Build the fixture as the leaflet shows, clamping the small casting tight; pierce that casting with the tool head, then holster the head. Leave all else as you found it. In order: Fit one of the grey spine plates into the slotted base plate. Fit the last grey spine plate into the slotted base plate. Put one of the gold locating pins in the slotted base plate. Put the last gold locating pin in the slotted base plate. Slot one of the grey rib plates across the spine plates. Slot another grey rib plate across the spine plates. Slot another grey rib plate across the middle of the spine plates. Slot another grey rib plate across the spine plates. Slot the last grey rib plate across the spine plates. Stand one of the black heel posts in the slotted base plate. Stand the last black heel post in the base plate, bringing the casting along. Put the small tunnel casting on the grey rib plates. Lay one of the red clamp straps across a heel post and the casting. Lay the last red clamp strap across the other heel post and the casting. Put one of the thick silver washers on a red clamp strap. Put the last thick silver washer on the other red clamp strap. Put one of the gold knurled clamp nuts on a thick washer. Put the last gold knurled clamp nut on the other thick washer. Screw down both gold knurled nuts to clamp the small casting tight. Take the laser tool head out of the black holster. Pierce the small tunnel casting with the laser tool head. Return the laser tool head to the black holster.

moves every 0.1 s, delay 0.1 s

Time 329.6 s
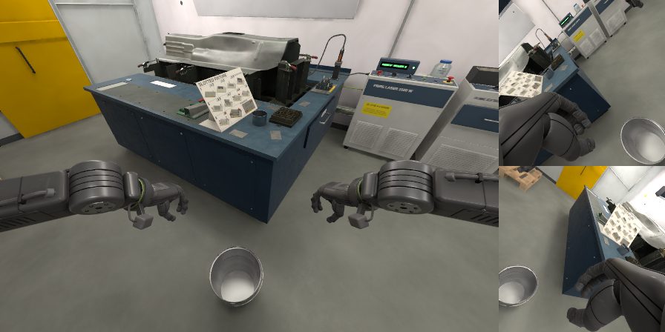C540 R547599323500600499451501587024t513521604i520558605m505558605r492534555l482533550e621542264 L455599324500600500450500414013t513474604i520448605m505448605r492466555l482467550e375548268 E500540

B508541478
B509546474
B510551471
B511556469
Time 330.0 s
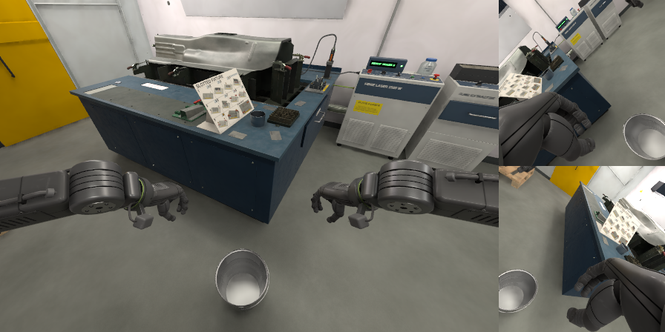C540 R547599323500600499451501587024t513521604i520558605m505558605r492534555l482533550e620542263 L455599324500600500450500414013t513474604i520448605m505448605r492466555l482467550e375548269 E500540

B512560467
B512563465
B513566464
B514568463
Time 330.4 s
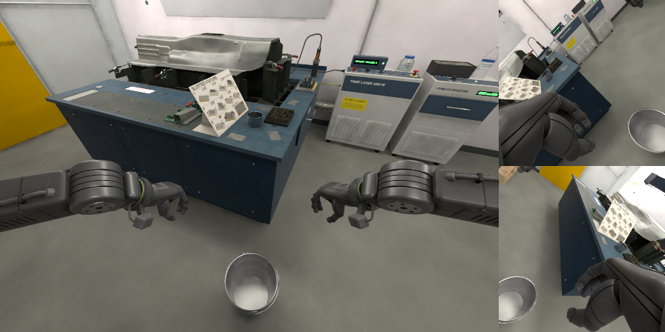C540 R548599323500600499451501587024t513521604i520558605m505558605r492534555l482533550e620542263 L455599324500600500450500414013t513474604i520448605m505448605r492466555l482467550e374548269 E500540

B514570461
B514571460
B515572460
B515572460
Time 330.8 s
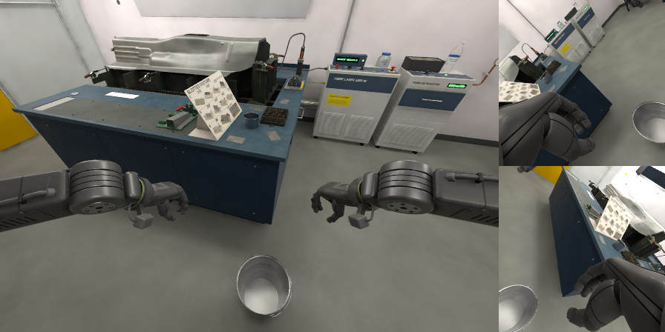C540 R548599323500600499451501587024t513521604i520558605m505558605r492534555l482533550e620542263 L455599324500600500450500414013t513474604i520448605m505448605r492466555l482467550e374548270 E500540

B514572460
B514571461
B514569462
B514567463
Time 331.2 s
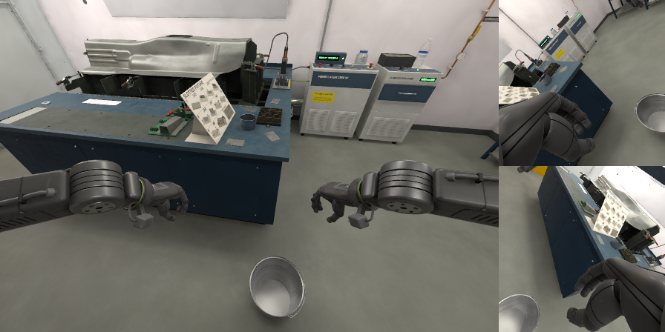C540 R548599323500600499451501587024t513521604i520558605m505558605r492534555l482533550e620542263 L455599324500600500450500414013t513474604i520448605m505448605r492466555l482467550e375548269 E500540

B513564464
B512561466
B511557469
B510552471
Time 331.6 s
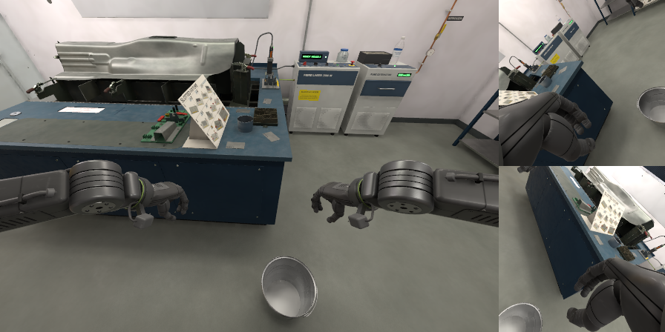C540 R548599323500600499451501587024t513521604i520558605m505558605r492534555l482533550e621542263 L455599324500600500450500414013t513474604i520448605m505448605r492466555l482467550e375548269 E500540

B509548473
B508543476
B507537480
B506531483
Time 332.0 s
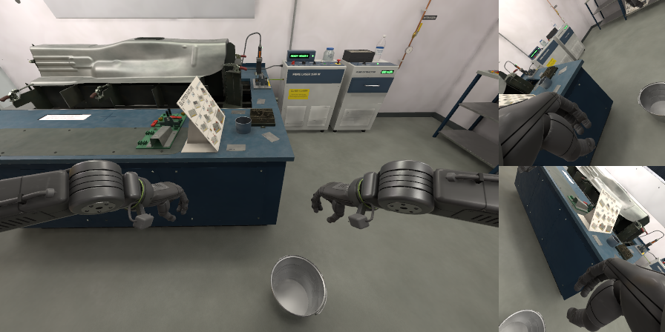C540 R548599323500600499451501587024t513521604i520558605m505558605r492534555l482533550e622542264 L455599324500600500450500414013t513474604i520448605m505448605r492466555l482467550e377548268 E500540

B504525486
B503519489
B502513493
B501506497
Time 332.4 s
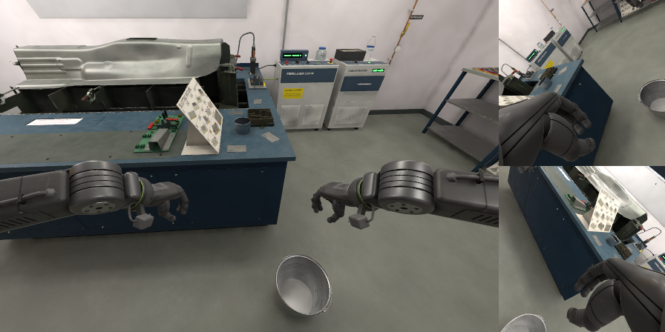C540 R548599323500600499451501587024t513521604i520558605m505558605r492534555l482533550e623542264 L455599324500600500450500414013t513474604i520448605m505448605r492466555l482467550e378548267 E500540

B503504499
B507507499
B513513498
B520519497
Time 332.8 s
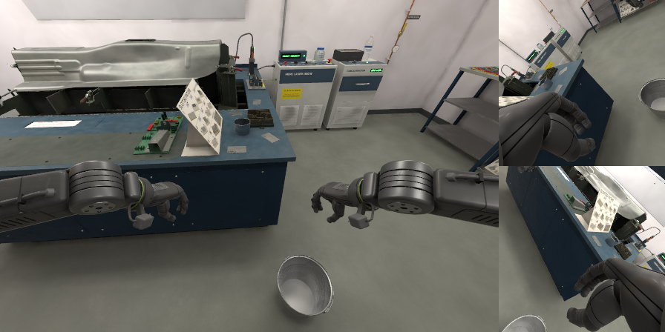C540 R547599323500600500451500587024t513521604i520558605m505558605r492534555l482533550e621542266 L455598324499600500450500414013t513474604i520448605m505448605r492466555l482467550e376548269 E500540

B526526496
B532532495
B537536494
B541540494
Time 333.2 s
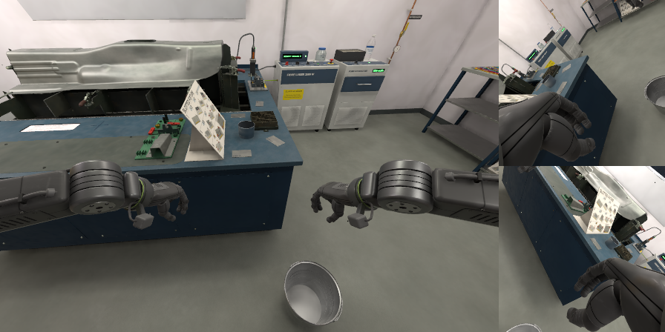C540 R547599323500600499451501587024t513521604i520558605m505558605r492534555l482533550e620542267 L455599324500600500450500414013t513474604i520448605m505448605r492466555l482467550e375548270 E500540

B544544494
B547547493
B549548492
B549549492
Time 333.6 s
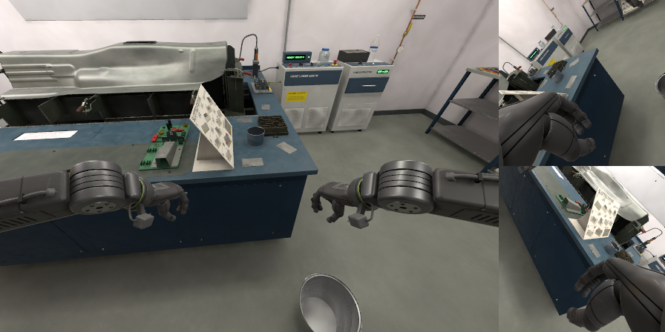C540 R548599323500600499451501587024t513521604i520558605m505558605r492534555l482533550e620542267 L455599324500600500450500414013t513474604i520448605m505448605r492466555l482467550e375548270 E500540

B549550493
B549549493
B548547493
B545544493
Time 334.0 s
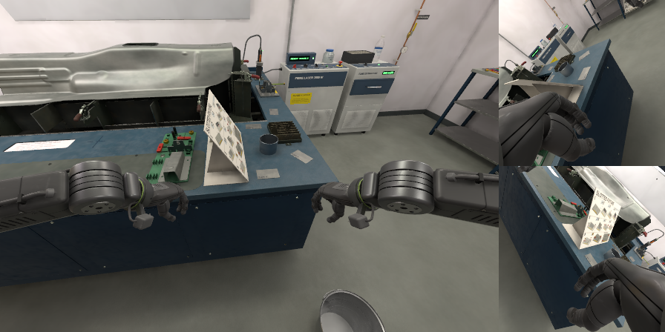C540 R548599323500600499451501587024t513521604i520558605m505558605r492534555l482533550e621542266 L455599324500600500450500414013t513474604i520448605m505448605r492466555l482467550e375548270 E500540

B542541493
B538537494
B532533495
B527527496
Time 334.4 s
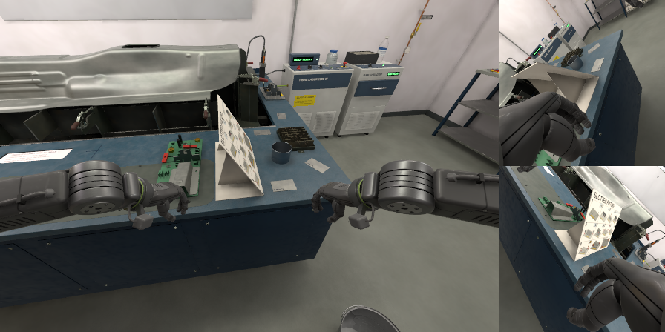C540 R548599323500600499451501587024t513521604i520558605m505558605r492534555l482533550e622542265 L455599323500600500450500414013t513474604i520448605m505448605r492466555l482467550e376548268 E500540

B521521497
B515515498
B509509499
hold
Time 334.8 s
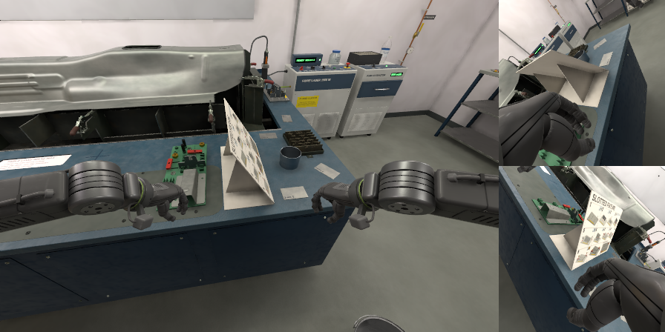C540 R548599322500600499451501587024t513521604i520558605m505558605r492534555l482533550e624542263 L455599323500600500450500414013t513474604i520448605m505448605r492466555l482467550e378548266 E500540

hold
hold
hold
hold
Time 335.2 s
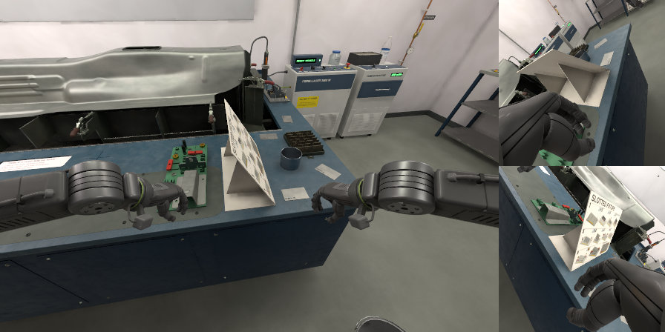C540 R548599323500600500451500587024t513521604i520558605m505558605r492534555l482533550e623542264 L455599324500600500450500414013t513474604i520448605m505448605r492466555l482467550e377548267 E500540

hold
hold
hold
B502500500
